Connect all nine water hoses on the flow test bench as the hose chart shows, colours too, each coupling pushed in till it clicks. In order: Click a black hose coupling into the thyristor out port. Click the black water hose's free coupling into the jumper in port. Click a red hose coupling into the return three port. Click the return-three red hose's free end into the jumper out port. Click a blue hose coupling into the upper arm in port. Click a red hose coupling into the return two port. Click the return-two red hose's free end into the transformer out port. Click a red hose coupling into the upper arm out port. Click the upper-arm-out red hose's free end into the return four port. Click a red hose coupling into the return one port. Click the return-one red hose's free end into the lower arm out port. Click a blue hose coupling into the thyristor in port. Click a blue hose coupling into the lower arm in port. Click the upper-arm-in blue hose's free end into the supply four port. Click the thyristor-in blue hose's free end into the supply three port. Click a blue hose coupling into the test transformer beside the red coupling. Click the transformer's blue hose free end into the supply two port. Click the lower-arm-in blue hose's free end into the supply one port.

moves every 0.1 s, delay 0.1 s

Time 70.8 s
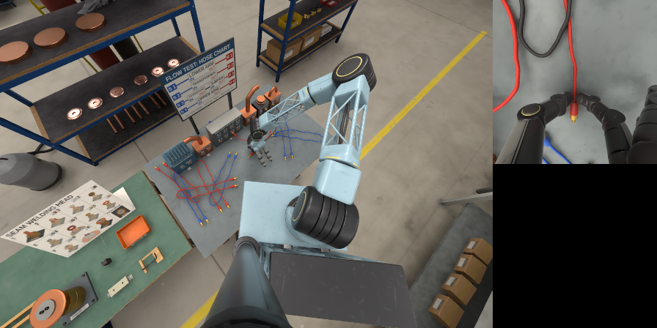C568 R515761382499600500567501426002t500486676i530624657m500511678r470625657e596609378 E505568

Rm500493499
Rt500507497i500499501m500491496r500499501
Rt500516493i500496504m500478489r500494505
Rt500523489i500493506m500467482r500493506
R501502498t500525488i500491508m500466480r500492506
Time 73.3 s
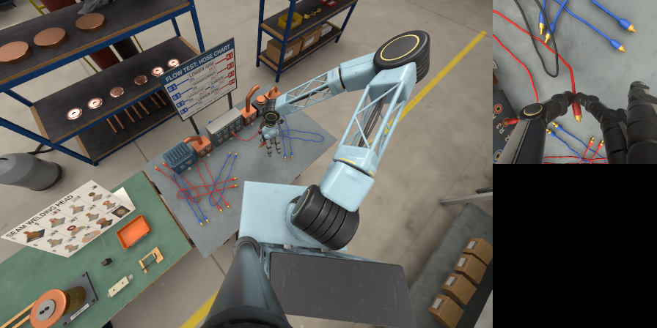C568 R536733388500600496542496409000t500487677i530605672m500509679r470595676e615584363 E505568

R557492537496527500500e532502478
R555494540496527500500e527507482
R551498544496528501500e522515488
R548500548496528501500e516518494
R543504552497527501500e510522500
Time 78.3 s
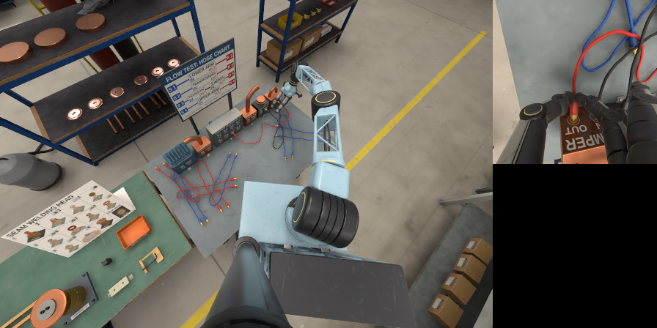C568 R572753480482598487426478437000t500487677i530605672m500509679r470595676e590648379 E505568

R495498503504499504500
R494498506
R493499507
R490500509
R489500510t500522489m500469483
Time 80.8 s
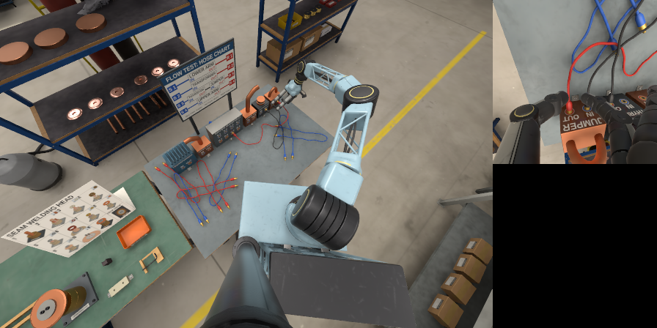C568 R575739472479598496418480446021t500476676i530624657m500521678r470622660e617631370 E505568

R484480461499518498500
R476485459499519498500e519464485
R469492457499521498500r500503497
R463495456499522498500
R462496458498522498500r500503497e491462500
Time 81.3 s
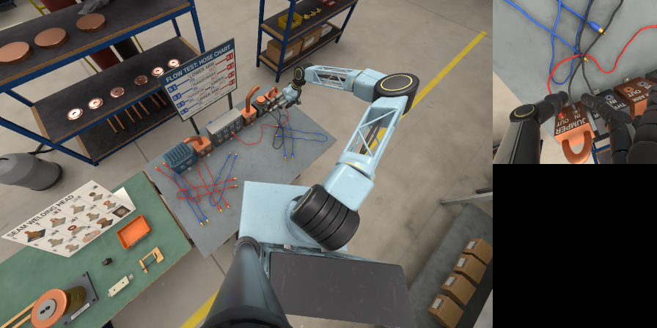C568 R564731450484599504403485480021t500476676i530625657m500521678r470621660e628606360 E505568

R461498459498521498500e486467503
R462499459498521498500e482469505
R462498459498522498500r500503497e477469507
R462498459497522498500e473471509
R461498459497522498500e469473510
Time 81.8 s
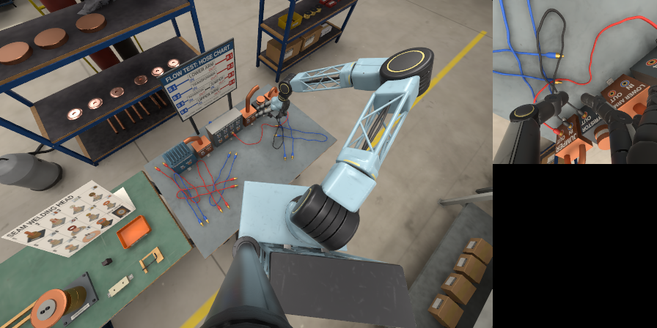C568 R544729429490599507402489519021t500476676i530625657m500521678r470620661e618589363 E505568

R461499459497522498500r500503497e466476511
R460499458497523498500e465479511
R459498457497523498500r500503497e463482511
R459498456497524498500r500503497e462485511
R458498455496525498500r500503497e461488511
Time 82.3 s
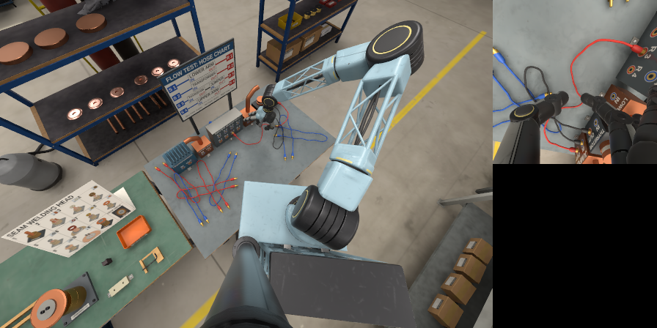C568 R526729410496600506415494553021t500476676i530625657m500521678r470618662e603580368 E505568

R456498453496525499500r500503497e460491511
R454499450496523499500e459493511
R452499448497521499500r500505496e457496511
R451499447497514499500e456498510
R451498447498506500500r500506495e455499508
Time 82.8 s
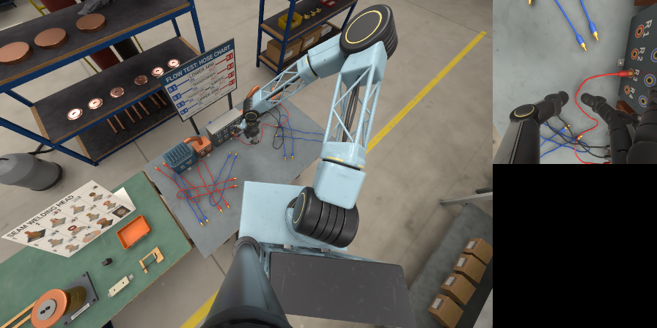C568 R504728385500600501444499583021t500476676i530625657m500521678r470616664e582575373 E505568

R452498447r500505496e454500507
R452498447r500504496e452503507
R452498447e450506506
R452498447e447507504
R452498447e445508501
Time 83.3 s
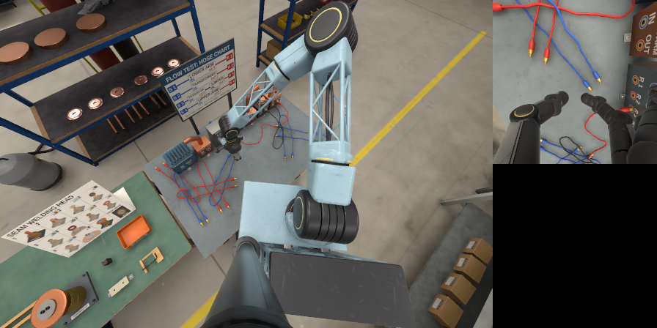C568 R476727355500600500449500586021t500476676i530625657m500521678r470624658e551576377 E505568

R451498447e443509499
R451498447e442511496
R451498447e440513493
R452500448e440513490
R451502450e440515487
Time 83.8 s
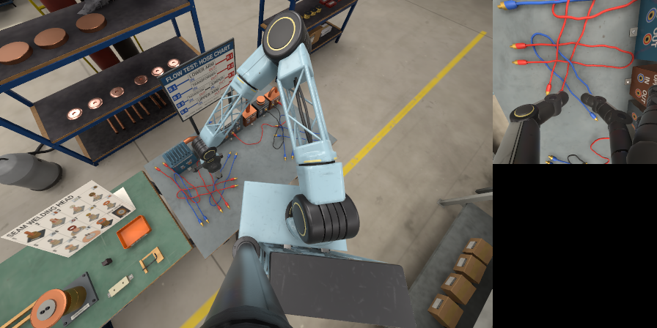C568 R454726331500600500449500586021t500476676i530625657m500521678r470624657e527580376 E505568

R451509457e443521487
R454517466e449526488
R466523485e464527492
R479525501e481524498
R491517507500501501500e495515502
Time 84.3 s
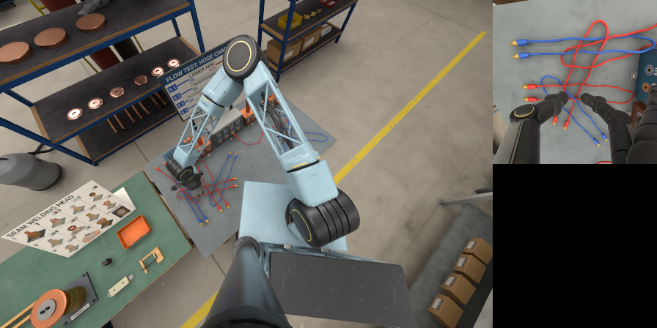C568 R431733312501600500449501586021t500476676i530625657m500521678r470624657e500591370 E505568

hold
hold
hold
hold
hold
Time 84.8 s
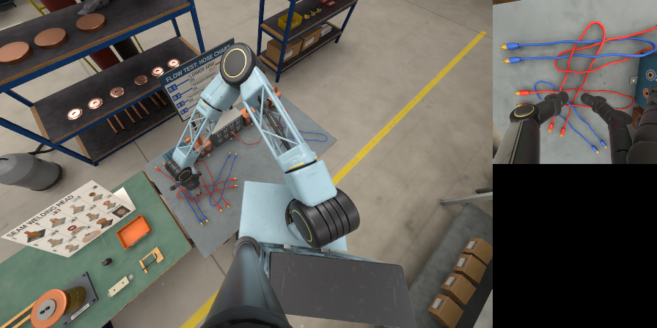C568 R428737313500600500450500586021t500476676i530625657m500521678r470624657e498595370 E505568

hold
R500499501
hold
hold
hold
R507500508500499500500
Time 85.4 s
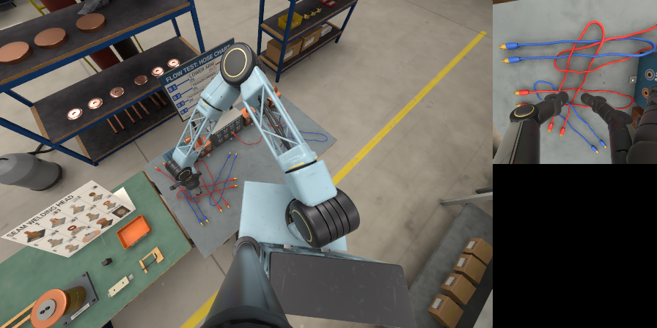C568 R428737314500600500450500586021t500476676i530625657m500521678r470624657e498595370 E505568

R515501518500497500500
R524501530500490500500
R530501538500482500500e537492514
R534501545500474500500e545493516
R537501548500471500500e547492514
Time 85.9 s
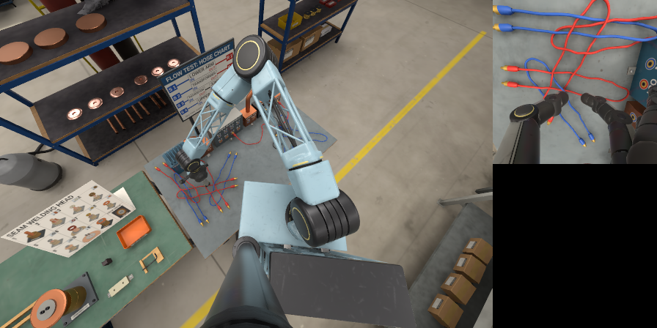C568 R438737327500600500434500576021t500476676i530625657m500521678r470624657e508592374 E505568

R538501548500470500500e546490511
R537501547500470500500e545491509
R536502546500471500500e542493507
R535502546501472500500e542494506
R534504543501473500500
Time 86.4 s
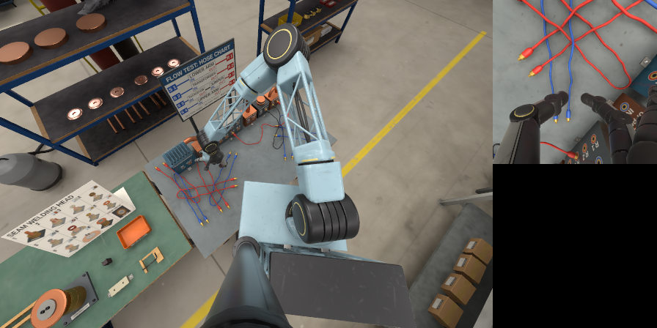C568 R457738351500600500405500532021t500476676i530625657m500521678r470624657e532588379 E505568

R533507541500475500500
R527512534500481500500
R516517522500490500500e513511504
R507516510e504513504
R502509502e499508502
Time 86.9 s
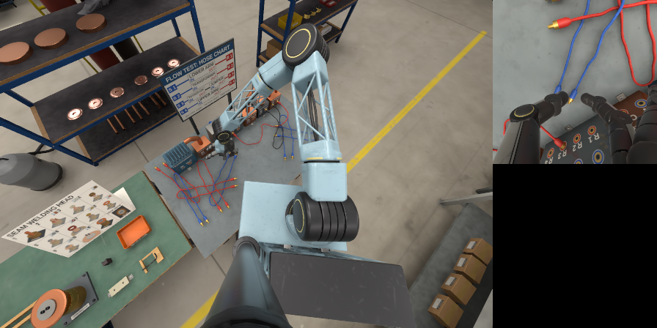C568 R470745367500600499400500499021t500476676i530625657m500521678r470624657e548590382 E505568

Re498502500
hold
hold
hold
R498508501t500501500
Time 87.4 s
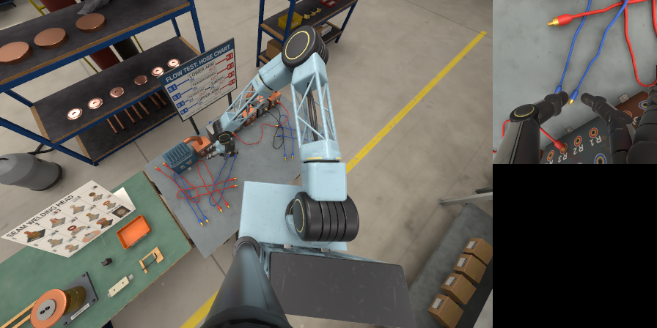C568 R470745368500600500400500500021t500476676i530625657m500521678r470624657e547591382 E505568

R495516502500499500500t500504500m500497500
R493522503t500505499i500498502m500493498r500498502e489520504
R493523503501499499500t500501500i500500501m500500501r500501500e489520504
R496524502t500500501m500501500e491522504
R497523501t500507498i500498502m500490497r500497502
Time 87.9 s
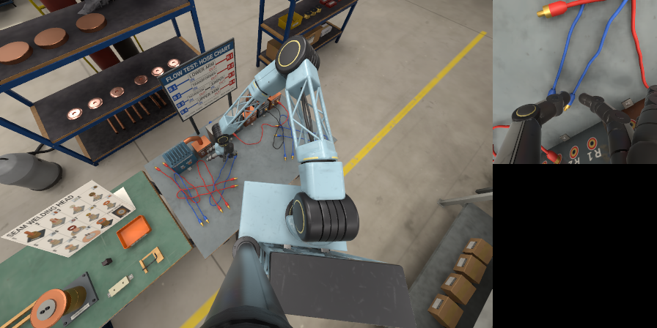C568 R467754369501600500400501499015t500480675i530625657m500518678r470625657e543598384 E505568

R498520501t500501500i500500499m500499500r500499500
R499515500t500505498i500500499m500494498r500501499
R500508500t500498501i500503497m500504502r500503497
hold
Rt500496502i500505496m500504502r500505496
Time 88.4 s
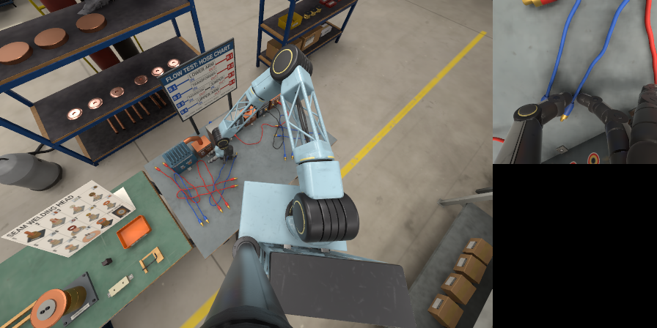C568 R466762369501600500400501499009t500483675i530621660m500515677r470619662e540605385 E505568

Ri500505496
Rt500499501i500502498m500500501
R500501501t500503501m500496501
R500500501i500501499
R500501501t500504500m500495500
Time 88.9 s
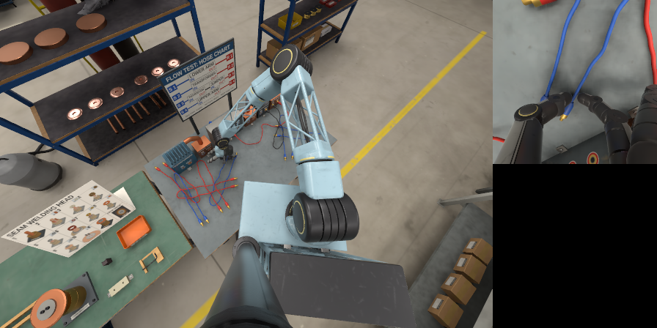C568 R466762369501600500400501499007t500483676i530622659m500514678r470623659e540605385 E505568

R500502501t500505500m500494500
Rt500505500m500494500
Rt500505500m500494500
Rt500502499m500497499
Rt500510496i500500499m500485494r500500499
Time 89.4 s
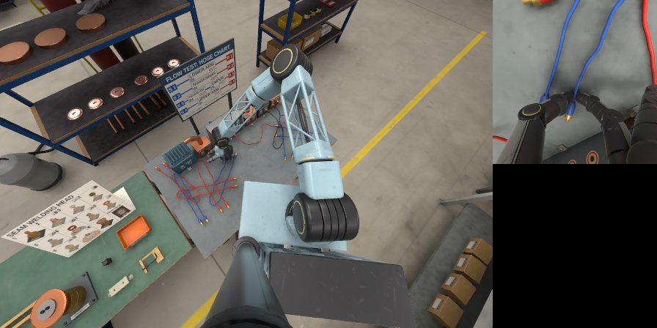C568 R466761370501600500400501499002t500485677i530623659m500511680r470623659e540605385 E505568

Rt500518492i500497503m500474487r500497503
Rt500523488i500493505m500466480r500493505
R500503500t500523489i500493506m500467481r500493506
R499502499i500492506r500492506
R497498493i500492505r500492505
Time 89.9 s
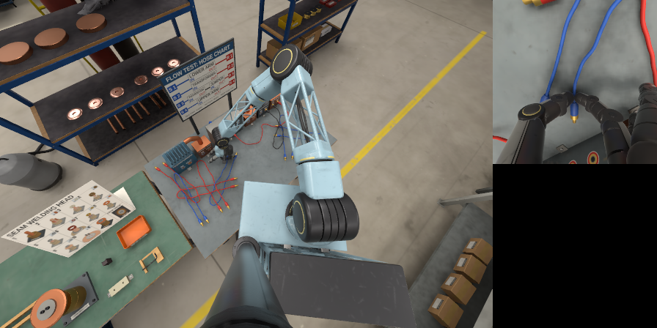C568 R466761370501600500400501499000t500486676i530614665m500509678r470614666e540605385 E505568

R494493487i500493505r500493505
R494484487i500494504r500494504
R497476493i500494503r500494503e505484498
R500473496i500498501r500498501e507480497
R500474498i500498501r500498501e508481497
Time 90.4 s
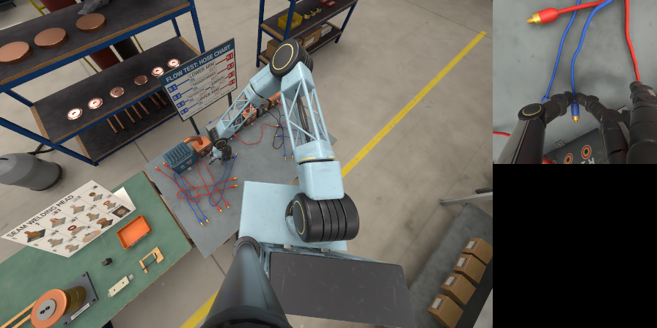C568 R465753365500600501400500499000t500486676i530603673m500509678r470603673e540598383 E505568

R498476497i500496502r500496502e504481496
R499479498i500496502r500497502e506484497
R500487498i500497501r500497501e503490498
R500495499i500497501e501496499
Ri500497501
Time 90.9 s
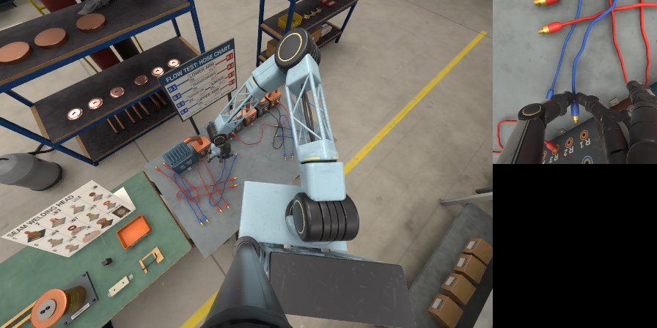C568 R464745364500600501400500499000t500487676i530599675m500509678r470599675e541592382 E505568

Ri500496502r500497501
Rr500496502
hold
hold
Rr500499500
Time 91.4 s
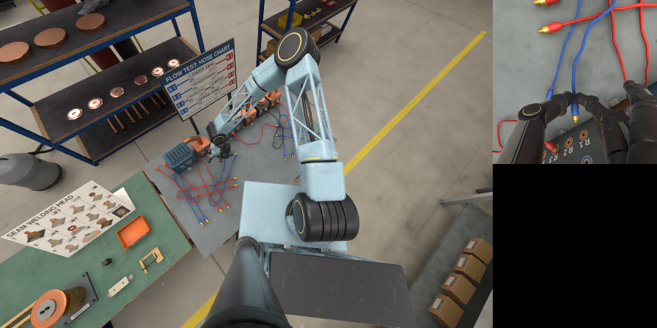C568 R464744364501600501400501499000t500487676i530595676m500509678r470595676e541592382 E505568

hold
hold
hold
hold
hold
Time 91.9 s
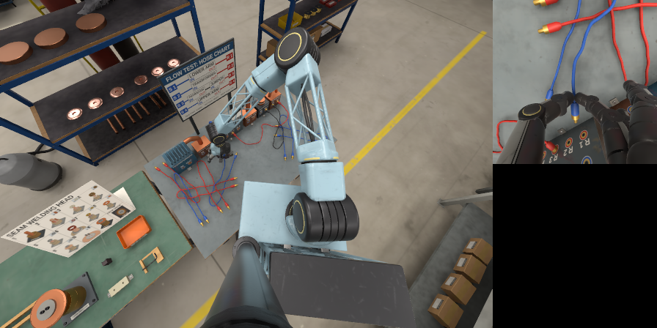C568 R464744364501600501400501499000t500487676i530595677m500509678r470595676e541592382 E505568

hold
hold
hold
R496493495
R491488490500498500500
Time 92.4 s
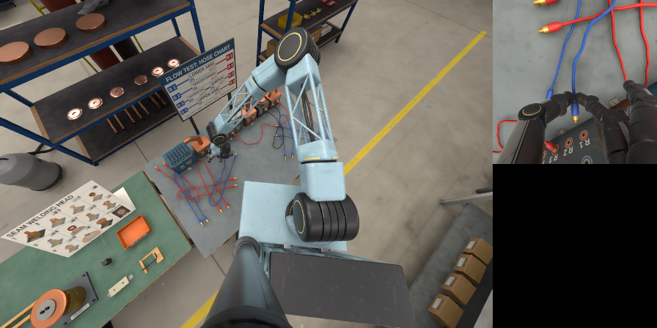C568 R463744363501600500400501499000t500487676i530595677m500509678r470595676e541591382 E505568

R483492483500488500500
R477502478500478500500
R472511477500470500500e471515500
R470514482500468501500
R470516493500469501500
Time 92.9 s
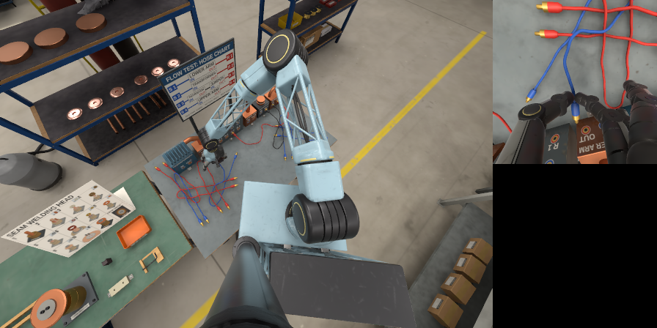C568 R454745355500600500406501466000t500487676i530595677m500509678r470595676e532592381 E505568

R472517505500473501500
R477515513500484500500
R484512515e495516502
R492506510
R497502504500500501500
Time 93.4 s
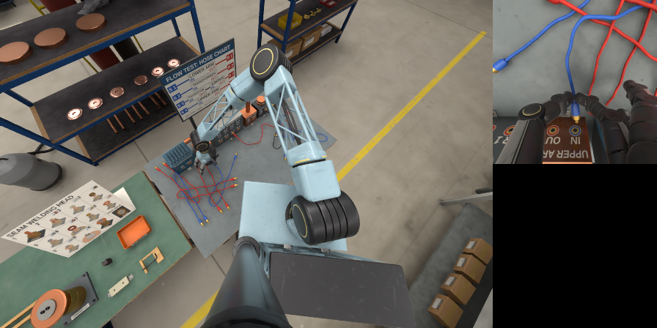C568 R442752358500600500421500439000t500487676i530595677m500509679r470595676e522602381 E505568

hold
hold
hold
hold
hold
R499500503
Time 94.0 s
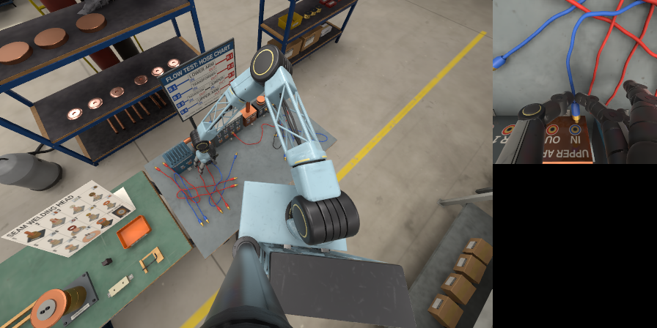C568 R441752359499600500421500439000t500487676i530595677m500509679r470595676e522603381 E505568

R497500508
R495500510500501499500
R494500509
R494500507
R495500506
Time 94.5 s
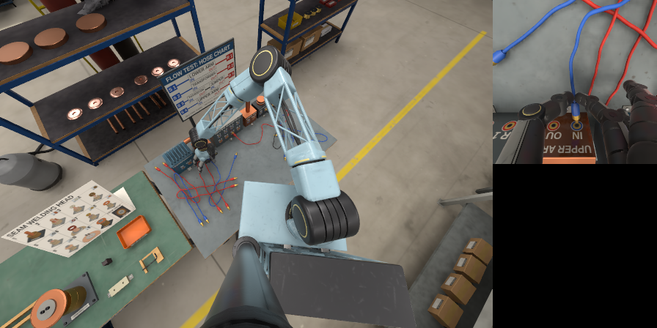C568 R439752362500600500420500439000t500487676i530595677m500509679r470595676e521604381 E505568

R496499506
R496499505
R498500503
hold
hold
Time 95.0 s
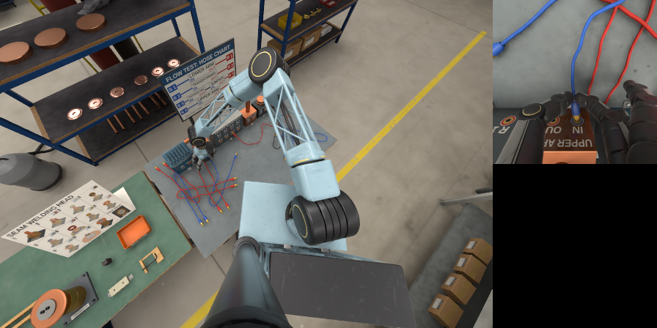C568 R437752365501600500420500440000t500486676i530595677m500509679r470595676e521605381 E505568

hold
hold
hold
hold
R497499500501496501500
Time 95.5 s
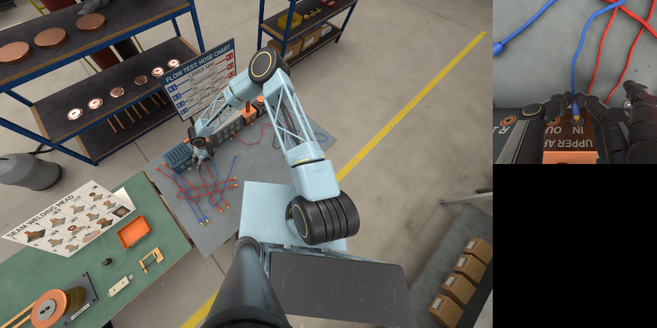C568 R437752365501600500420500440000t500486676i530595677m500509679r470595676e521605381 E505568

R495498499502493502500
R494498500503493503500
R494498503502495502500
R494499506
R493499508
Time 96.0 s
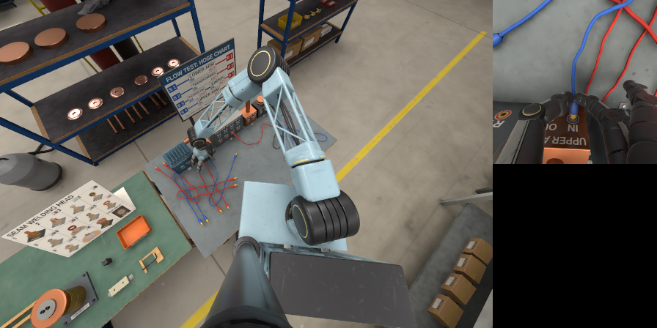C568 R436752365498600502426500433000t500487676i530595677m500509679r470595676e520603381 E505568

R491499510501500501500
R490499511e498504500
R491499510e501504501
R494499507
R499498502
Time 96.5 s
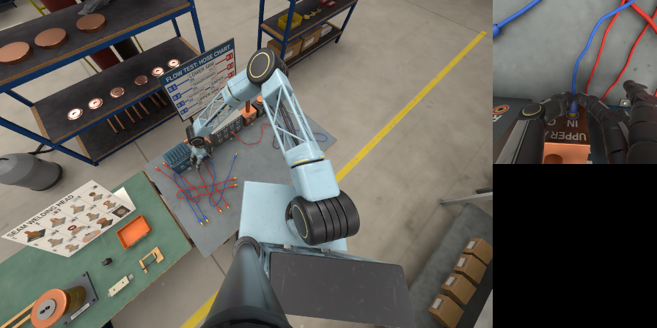C568 R434752367498600502426500433000t500487676i530595677m500509679r470595676e519606381 E505568

R503498497
R502498497
R501499499
hold
R500499500
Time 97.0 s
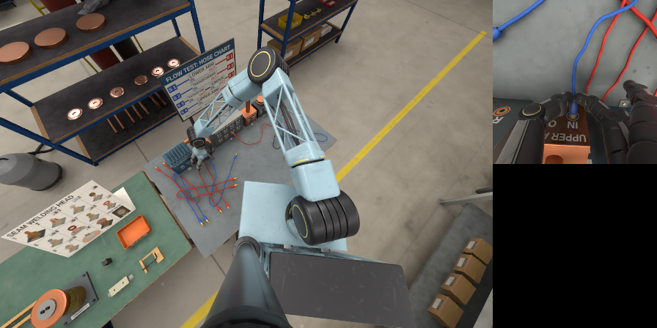C568 R435752365498600503426500433000t500487676i530595677m500509679r470595676e520604381 E505568

Rt500522489
R500498500t500515492i500508496m500477487r500508496
R500497500t500501497i500520488m500496495r500520489
R500497500t500492499i500521487m500510499r500522487
R500495500t500490500i500516489m500512500r500519487
R503488496500499500500i500513490r500513490
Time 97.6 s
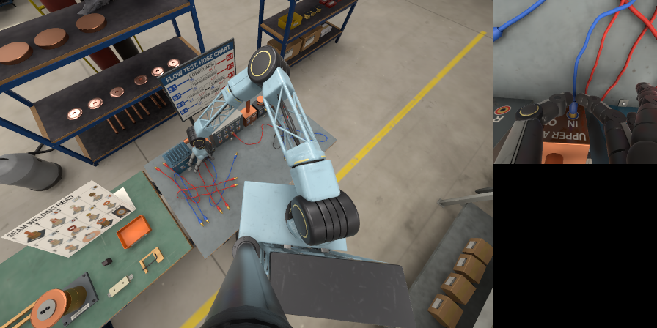C568 R435751365497600503426500433007t500483675i530614665m500513677r470615665e520604380 E505568

R504479490i500509493m500505501
R497471478500497500500t500498500m500501500e499478495
R486468465500496499500e488480492
R471476453499496499500e471489488
R460486448499496499500e458498485
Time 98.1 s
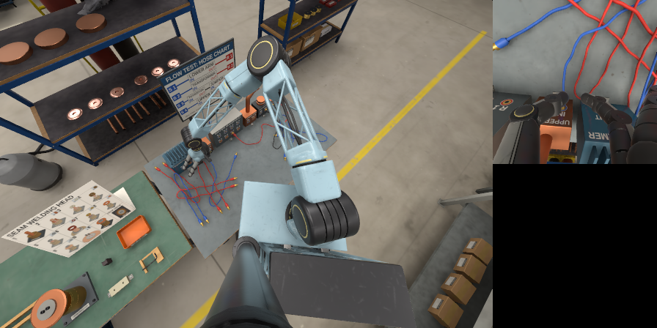C568 R432739355497600503429500430021t500476676i530625657m500521678r470625657e519595378 E505568

R453495448499496499500e450507482
R450497451499496499500e448511480
R447499454500496499500e449514478
R445500456500495500500e450517476
R443502460499495500500e451520474
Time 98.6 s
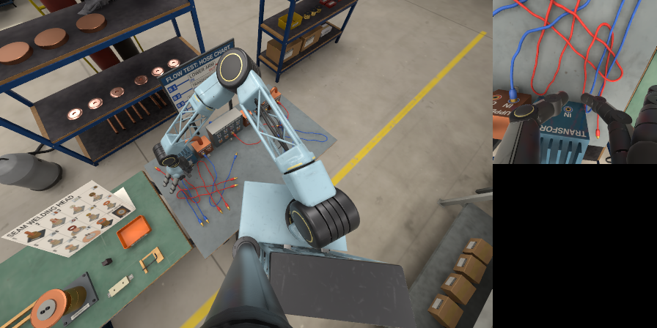C568 R407736330499600502434501425021t500476676i530625657m500521678r470625657e495597369 E505568

R440502466499496500500e453521472
R437507480500496500500e457526472
R435511497500495501500e461532473
R439514519500495501500e470536478
R446516536500496501500e479539483
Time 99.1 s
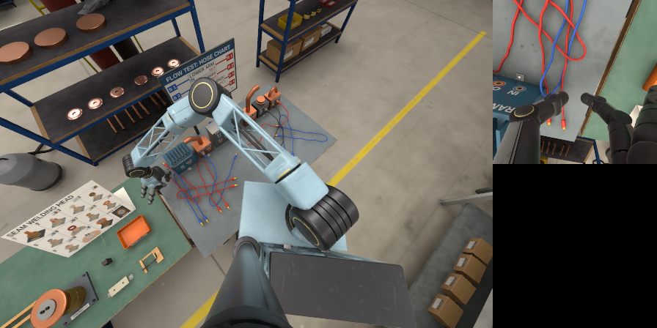C568 R372740321500600501442501419021t500476676i530625657m500521678r470625657e468615352 E505568

R455517546500496501500
R461517548500496501500
R467516545501497502500
R472515539501497502500
R475514535
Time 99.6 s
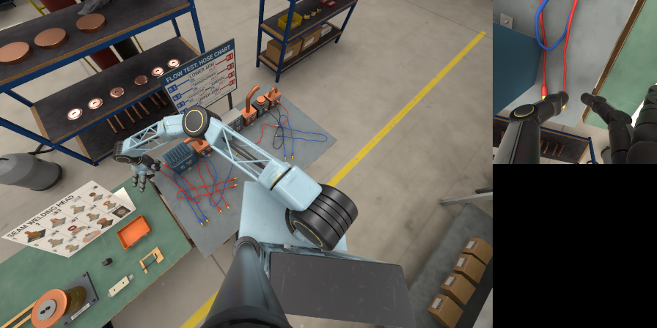C568 R354749341501600499446500416021t500476676i530625657m500521678r470625657e460631344 E505568

R478513529502498501500
R481512524502498501500
R489508515
hold
R500499503
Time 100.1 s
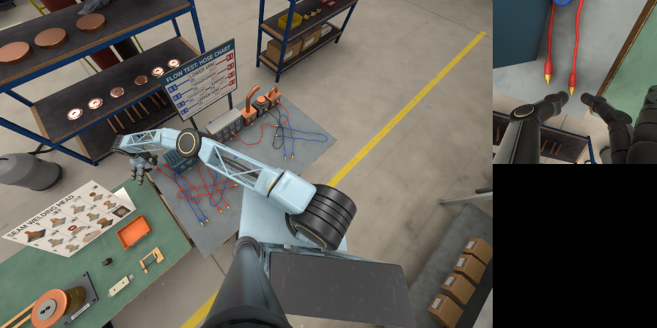C568 R345755352500600499449500414021t500476676i530625657m500521678r470625657e452645330 E505568

hold
hold
hold
R506492497t500502500m500497500
R512485493t500501500m500497499e514481526
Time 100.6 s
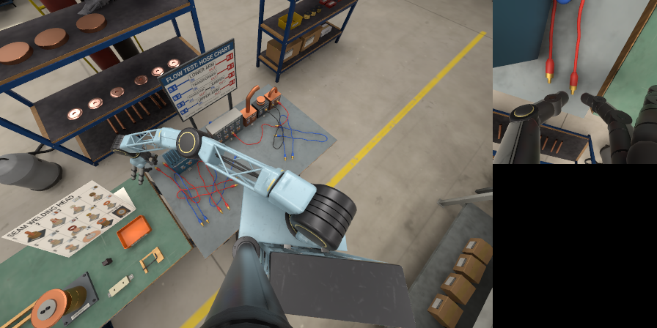C568 R345754352500600500449500414021t500476676i530625657m500521678r470625657e451645330 E505568

R517480492t500508498i500497502m500487496r500497502
R520481489t500502500i500499500m500498500r500500499
R521487488t500503499i500500499m500496499r500500499
R520497488t500509497i500496504m500487495r500496504
R513511493t500500501i500502499m500503501r500501499
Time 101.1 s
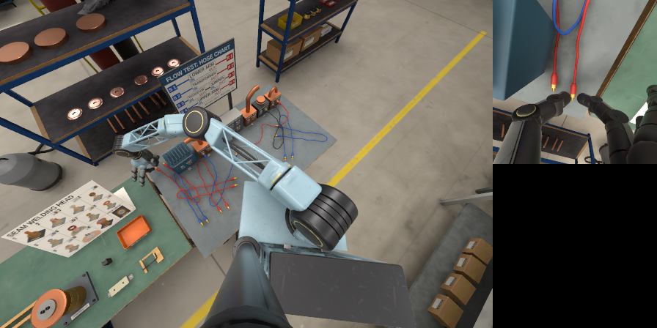C568 R354746347499600501449501414009t500481675i530623658m500513676r470623657e460632344 E505568

R505523497m500507503
R500530499
R500530500r500503497e497525493
R501525501r500503497
R501520500m500501500r500503497
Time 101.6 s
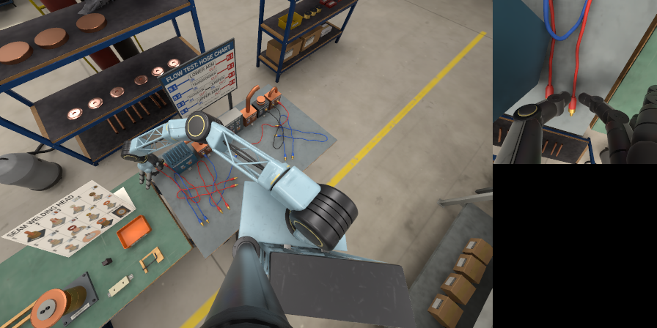C568 R356759346500600500449500414012t500481676i530624657m500517678r470619662e461638344 E505568

R500510499r500503497
R500503499r500503497
Rr500503497
Rt500499501
Rt500500501m500499500r500508493
R500501499t500504500m500495500r500509492
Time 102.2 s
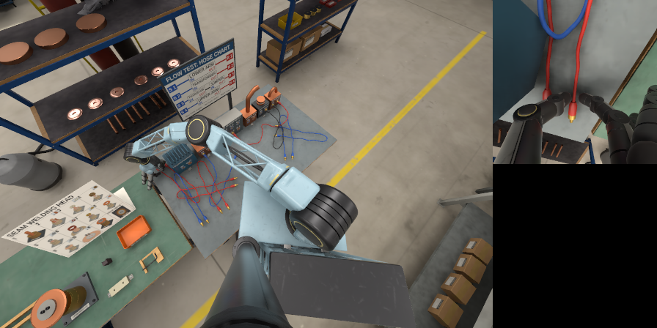C568 R356762346500600501449501414013t500481675i530624657m500517678r470616665e460641342 E505568

R500500499
R500501499t500505500m500495500
Rt500504500m500495500
Rt500504500m500495500
R500502499t500505500m500495500
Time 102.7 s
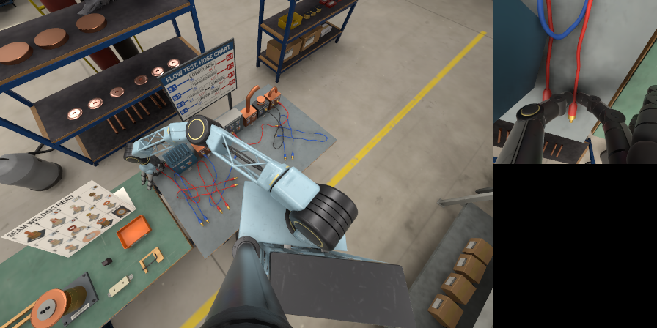C568 R356762346500600501449501414002t500485676i530624657m500511679r470620661e460641342 E505568

Rm500494500
Rt500506499m500493499
R500503499499500500500t500503499m500496498
Rt500511496i500498501m500484493r500503498
Rt500519492i500495505m500473486r500499501
